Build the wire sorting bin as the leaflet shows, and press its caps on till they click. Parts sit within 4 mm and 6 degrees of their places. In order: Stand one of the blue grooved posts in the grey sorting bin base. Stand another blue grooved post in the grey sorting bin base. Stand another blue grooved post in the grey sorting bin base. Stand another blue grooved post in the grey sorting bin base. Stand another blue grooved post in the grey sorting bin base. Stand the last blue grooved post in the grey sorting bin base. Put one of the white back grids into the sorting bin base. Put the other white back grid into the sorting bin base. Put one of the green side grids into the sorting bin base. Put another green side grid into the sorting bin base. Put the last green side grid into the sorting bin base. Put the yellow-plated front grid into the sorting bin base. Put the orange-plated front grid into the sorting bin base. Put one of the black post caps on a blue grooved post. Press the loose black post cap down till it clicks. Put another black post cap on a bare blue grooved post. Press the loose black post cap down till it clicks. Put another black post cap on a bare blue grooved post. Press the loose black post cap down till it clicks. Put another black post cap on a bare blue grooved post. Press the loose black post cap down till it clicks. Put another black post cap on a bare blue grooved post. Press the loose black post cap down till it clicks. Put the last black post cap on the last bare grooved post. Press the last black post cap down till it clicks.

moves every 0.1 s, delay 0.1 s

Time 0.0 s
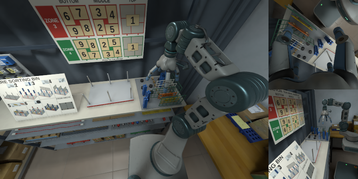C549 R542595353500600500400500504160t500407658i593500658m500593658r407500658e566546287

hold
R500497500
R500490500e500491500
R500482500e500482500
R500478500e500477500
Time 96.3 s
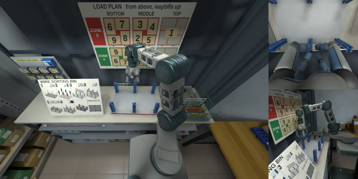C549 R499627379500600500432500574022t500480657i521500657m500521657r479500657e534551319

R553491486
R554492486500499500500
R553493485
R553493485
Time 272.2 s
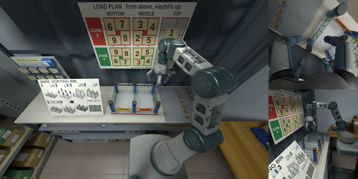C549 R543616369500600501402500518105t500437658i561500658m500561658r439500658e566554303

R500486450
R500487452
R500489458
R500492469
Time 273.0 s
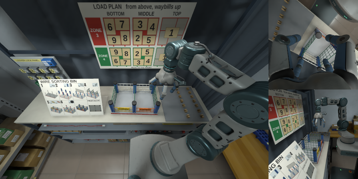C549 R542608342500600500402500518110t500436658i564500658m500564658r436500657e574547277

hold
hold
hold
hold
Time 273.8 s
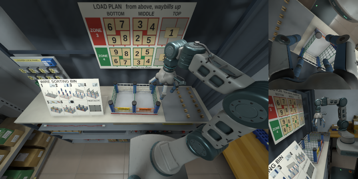C549 R542608342500600500402500519110t500436658i564500658m500564658r436500657e574547277

hold
hold
hold
hold
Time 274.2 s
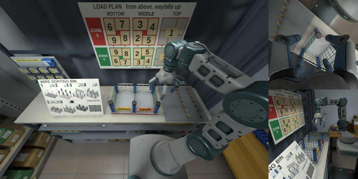C549 R542608342500600500402500519110t500436658i564500658m500564658r436500657e574547277

done
